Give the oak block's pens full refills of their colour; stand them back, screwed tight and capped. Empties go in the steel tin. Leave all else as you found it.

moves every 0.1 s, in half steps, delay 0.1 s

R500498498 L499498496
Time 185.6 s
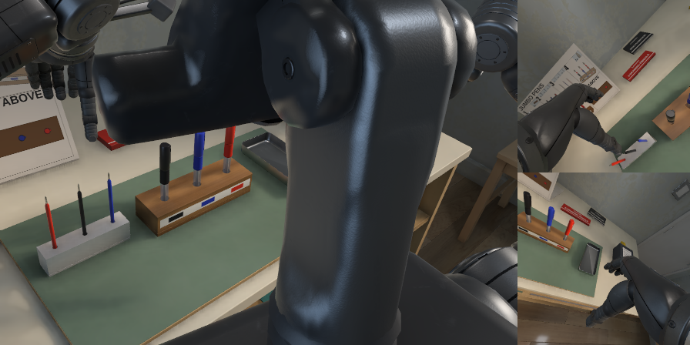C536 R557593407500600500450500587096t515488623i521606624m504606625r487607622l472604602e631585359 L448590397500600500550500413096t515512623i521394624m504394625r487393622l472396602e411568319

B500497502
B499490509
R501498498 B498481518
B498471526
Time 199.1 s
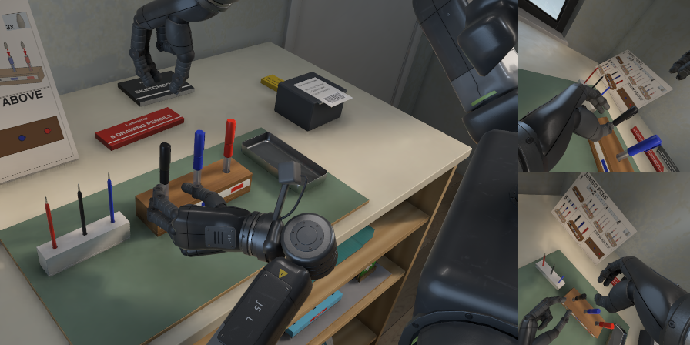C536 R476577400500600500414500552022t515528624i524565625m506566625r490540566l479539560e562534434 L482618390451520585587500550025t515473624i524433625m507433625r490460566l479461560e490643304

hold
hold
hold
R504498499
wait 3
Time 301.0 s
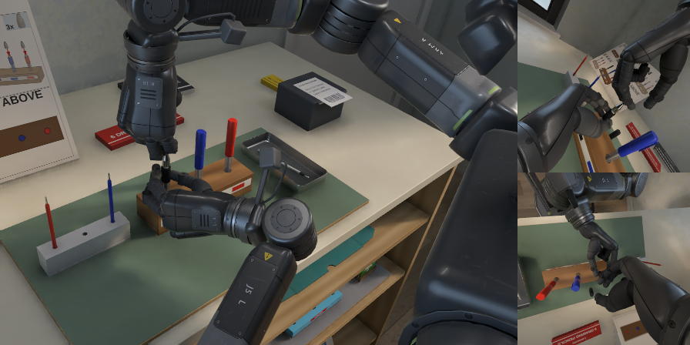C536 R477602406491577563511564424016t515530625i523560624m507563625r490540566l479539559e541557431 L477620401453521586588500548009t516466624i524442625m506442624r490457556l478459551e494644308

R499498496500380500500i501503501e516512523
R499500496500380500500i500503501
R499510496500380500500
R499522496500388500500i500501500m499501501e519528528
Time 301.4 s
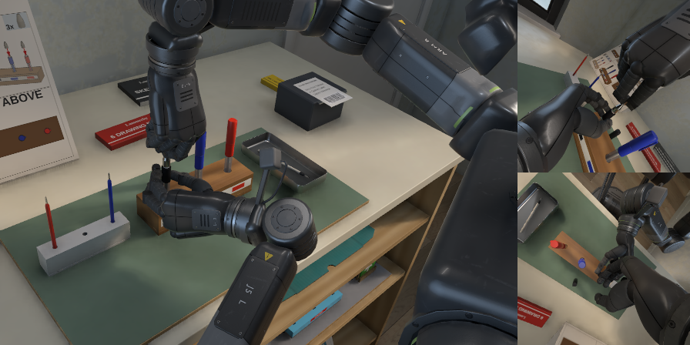C536 R475602404450577540560564451018t515530625i524563626m507563625r490540566l479539559e544559435 L477620401453521586588500548009t516466624i524442625m506442625r490457556l478459551e494644308

R500524498500428500500
R501520498500476500500
R501512498500538500500m500503501
R500506500502586500500
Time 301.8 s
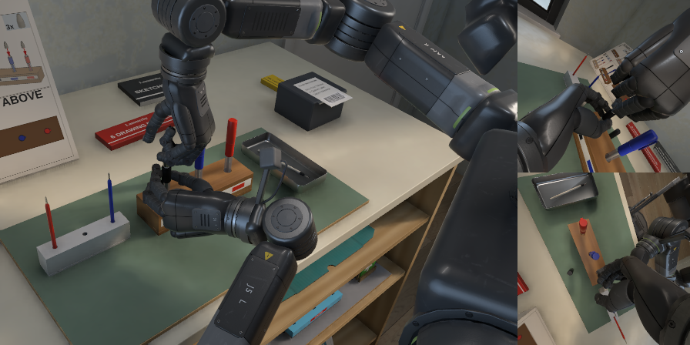C536 R474606403438577518573564477016t515530625i524562625m505561625r490540566l479539559e546564439 L477620401453521586588500548009t516466624i524442625m506442625r490457556l478459551e494644308

R500502502502612500500m501504502e477484473
R502502501502618500500i500503501m501504502
R503502503502618500500m502505502
R505502503500618500500i500503501e482490478
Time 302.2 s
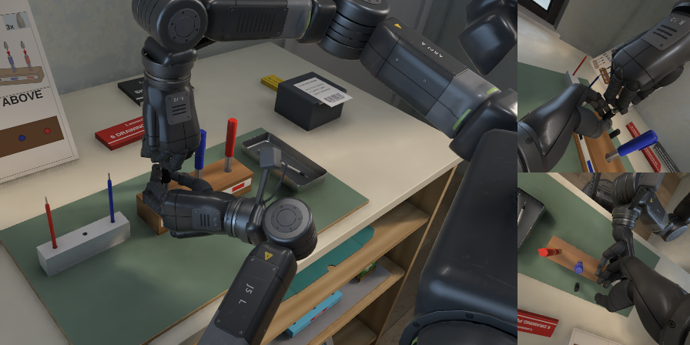C536 R476607405467577555539564434017t515530625i524562625m506561625r490540566l479539559e542561434 L477620401453521586588500548009t516466624i524442625m506442625r490457556l478459551e494644308

R505502503500618500500i500503501
R504502501502616500500m501505502
R506502500502618500500i499503500e488496486
R506504500502618500500i499503500m501505502
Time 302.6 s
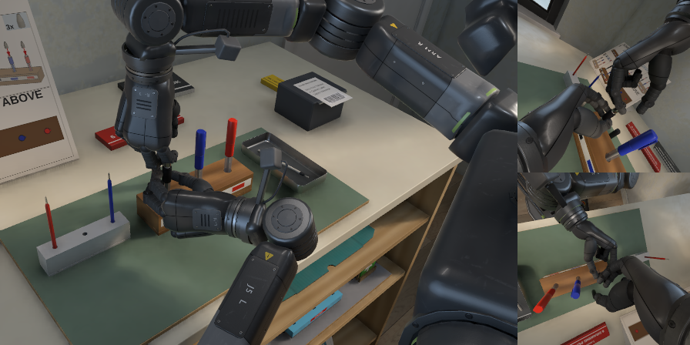C536 R478606406518577561480564426018t515530625i524563626m506563625r490540566l479539559e539560430 L478620401453521586588500548009t516466624i524442625m506442625r490457556l478459551e494644309

R506502500502618500500e501492498
R506504499502618500500
R504504499502618500500
R505504497501618498500e513492511
